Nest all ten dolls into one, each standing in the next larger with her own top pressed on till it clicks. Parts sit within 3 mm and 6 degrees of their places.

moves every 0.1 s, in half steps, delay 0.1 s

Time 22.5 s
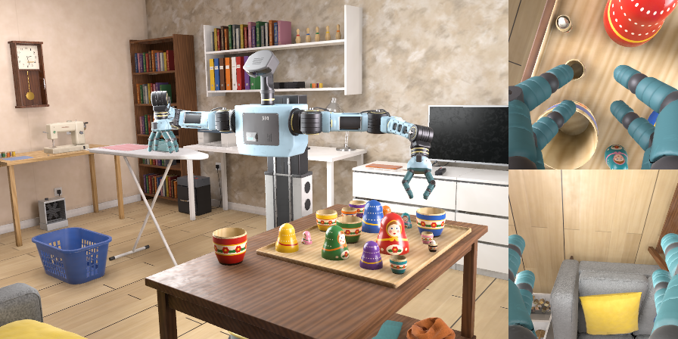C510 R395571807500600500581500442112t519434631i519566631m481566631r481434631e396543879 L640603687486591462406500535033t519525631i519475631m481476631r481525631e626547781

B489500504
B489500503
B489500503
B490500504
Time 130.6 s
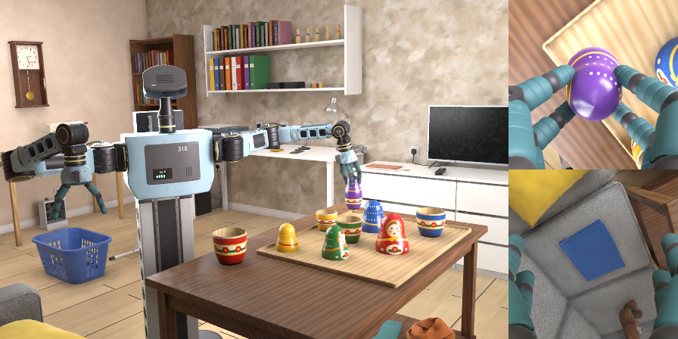C510 R370588603500600500593500537112t519434631i519566631m481566631r481434631e311560643 L595604764522597504523499403031t519524630i519477630m481478630r481523630e512559787

L402448406i501515495m501516494r501485495
L399456404i501515495m501515494r501485495e477494512
L399460402i501515496m501515495r501485496e487498507
L397464400498500504500i501515495m501515495r501485495e496500502
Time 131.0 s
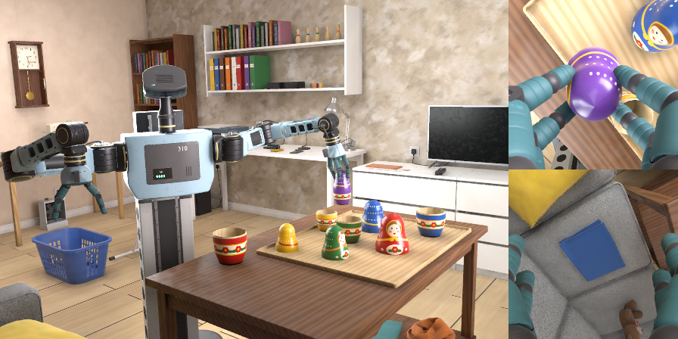C510 R370588603500600500593500537112t519434631i519566631m481566631r481434631e311560643 L580596750523597505523499403031t519524630i519477630m481478630r481523630e507556790

L397466400i501515495m501515495r501485495e508498495
L401474404i501515495m501515495r501486495
L408484411i501515495m501515495r501486495
L426500429i501515495m501515495r501486495
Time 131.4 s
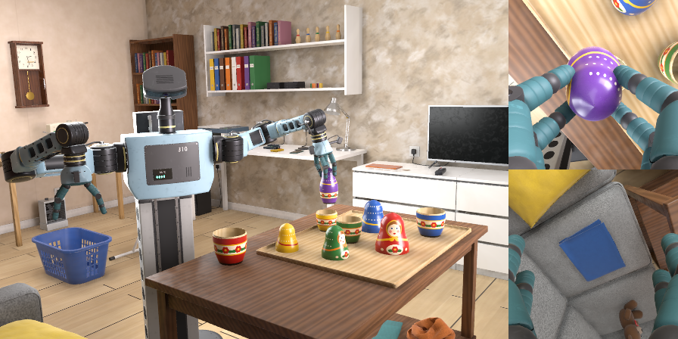C510 R370588603500600500593500537112t519434631i519566631m481566631r481434631e311560643 L563591732522597505523499403031t519524630i519477630m481478630r481522630e507556790

L447512451i501515495m501515495r501486495
L469514473i501515495m501515495r501486495
Li501515495m501515495r501486496
hold
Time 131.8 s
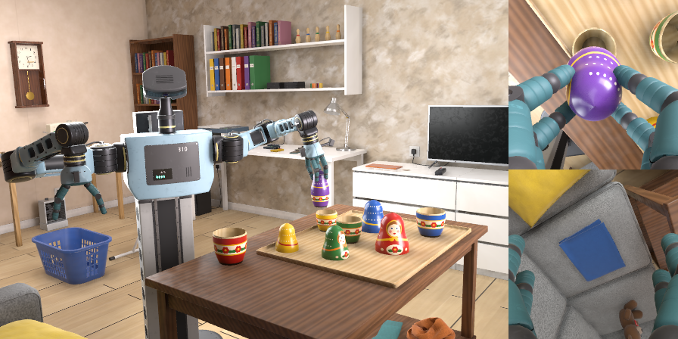C510 R370588603500600500593500537112t519434631i519566631m481566631r481434631e311560643 L557592726522598505523499403031t519524630i519477630m481478630r481522630e509555789

hold
hold
L515506504498500502500
L531514509
L539532510500500504500
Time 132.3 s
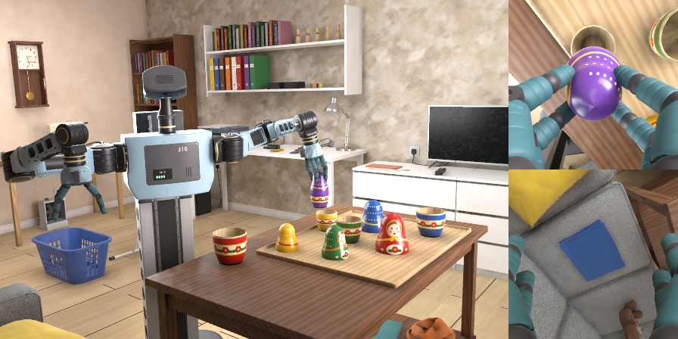C510 R370588603500600500593500537112t519434631i519566631m481566631r481434631e311560643 L557593726521598504523499403031t519524630i519477630m481478630r481523630e509555789

L537546510e510506495
L523560506e504510500
L513566505
L502570502
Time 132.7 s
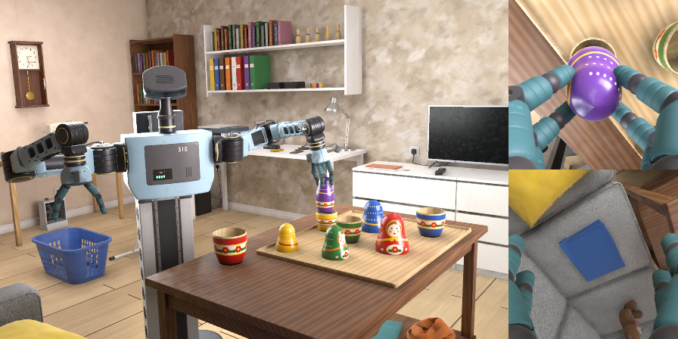C510 R370588603500600500593500537112t519434631i519566631m481566631r481434631e311560643 L563599727519598504523500403031t519524630i519477630m481478630r481523630e511556788

L498570502
L498560502
L498548502
L498534502
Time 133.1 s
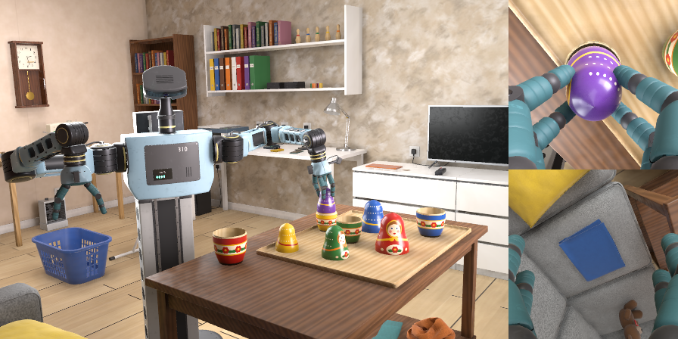C510 R370588603500600500593500537112t519434631i519566631m481566631r481434631e311560643 L563610727519598505523500403031t519524630i519477630m481478630r481523630e510556788

L498524500t500493499i501511497m501511497r501489497
Lt500498499i500504499m500504499r500496499
Lt500501500i500499500m500499500r500501500
Lt500503500i500497500m500497500r500503500
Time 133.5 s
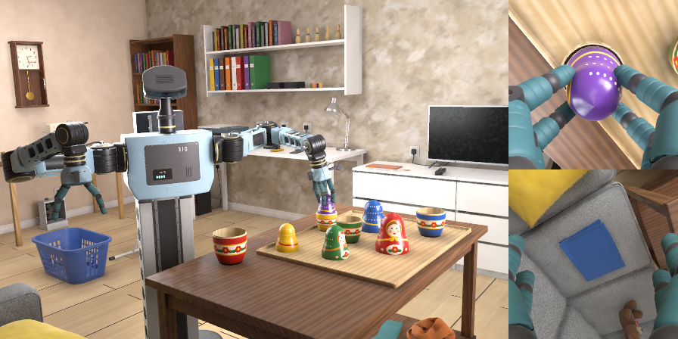C510 R370588603500600500593500537112t519434631i519566631m481566631r481434631e311560643 L563615727519598504523500403032t519525630i519477630m481478630r481523631e510556788

L498500502t500505500i500495500m500495500r500505500
Lt500511500i500489500m500488500r500512500
Lt500509500i500489500
Lt500505501i500493501m500492501r500507501
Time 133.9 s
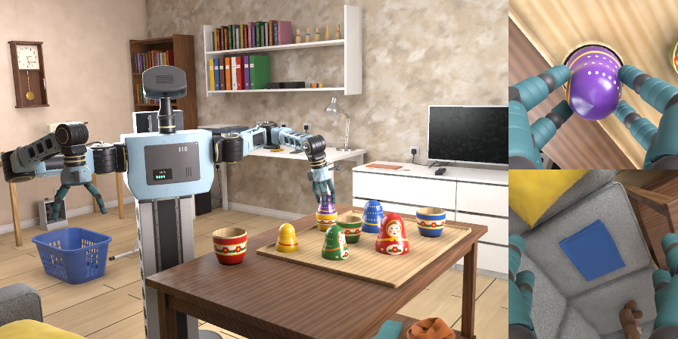C510 R370588603500600500593500537112t519434631i519566631m481566631r481434631e311560643 L563616727519598504523500403042t519530630i519472631m481473630r481528631e510556788

hold
hold
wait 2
L498484500
L496466496e500508502
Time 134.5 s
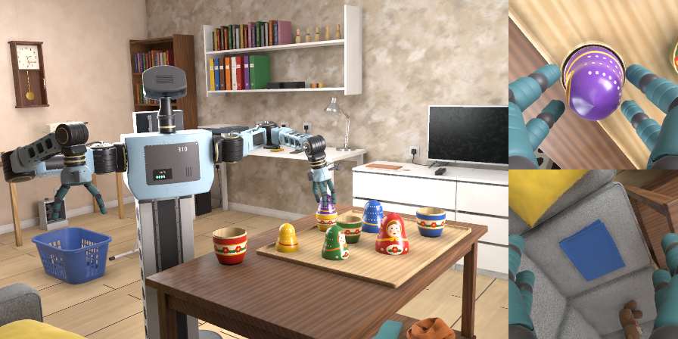C510 R370588603500600500593500537112t519434631i519566631m481566631r481434631e311560643 L563616727519598504523500403054t519535631i519465631m481465631r481535632e510556788

L488446485498500502500e506506497
L479434470t500503500i500497500m500497500r500503500
L460438446499500506500
L443448422499498508500
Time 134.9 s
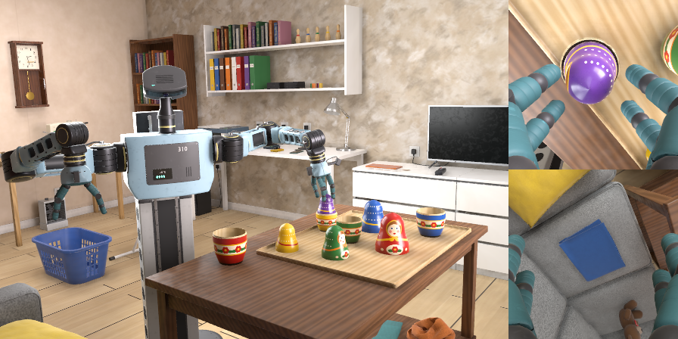C510 R370588603500600500593500537112t519434631i519566631m481566631r481434631e311560643 L562609725519598504523499403055t519535631i519464631m481464631r481535632e511556788

L429470401497498512500
L422492388497498512500
L417510382497498514500e577510428
L415520380497498514500e579516413
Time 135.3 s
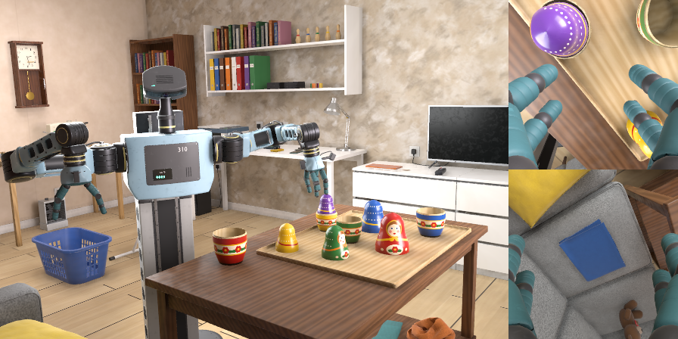C510 R370588603500600500593500537112t519434631i519566631m481566631r481434631e311560643 L552603711514599503524500403060t519538631i519462631m481462631r481538632e519556781

L415524380496498515500
L415524382496498515500
L416526386495498513500
L420526394495498513500
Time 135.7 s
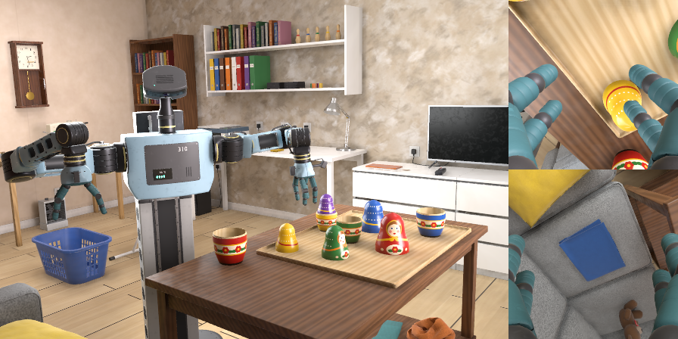C510 R370588603500600500593500537112t519434631i519566631m481566631r481434631e311560643 L539606692507600502525500403060t519538631i519462631m481462631r481538632e531558767

L437528414495498511500
L453526439497498508500
L472520465
hold
